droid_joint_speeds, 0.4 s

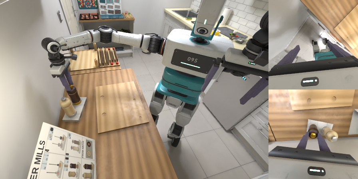R joints 112 67 -112 53 -83 94 -134, 464 -617 179, 0 0 -100, 88 48 0, 41. L joints 145 35 -105 102 137 -98 65, 345 140 382, 0 0 -100, 0 -100 0, 128. Torso joints 393. Base. Camera 790 -38 719, -64 -28 -71, -44 90 4

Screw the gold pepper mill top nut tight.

[-0.05, -0.01, 0.08, -0.03, -0.03, 0.03, -1.16, 0.90, 0.00, 0.00, 0.00, 0.00, 0.00, 0.00, 0.00, 0.00, 0.000, 0.000, 0.000, 0.000]
